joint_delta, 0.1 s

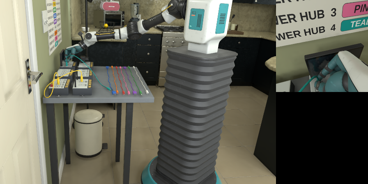R joints 19 58 44 73 -32 29, 446 -746 929, 58 27 -77, 42 -91 0, 0, tips 17 36 124, 17 51 126, 6 45 63, -10 43 56, -22 42 51. Torso joints 415. Base. Camera 1242 800 1338, -65 -68 -34, -73 68 6

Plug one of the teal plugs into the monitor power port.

R515486471504499470500t501524491i504477489m500500501r500500500l501499501 B500500500
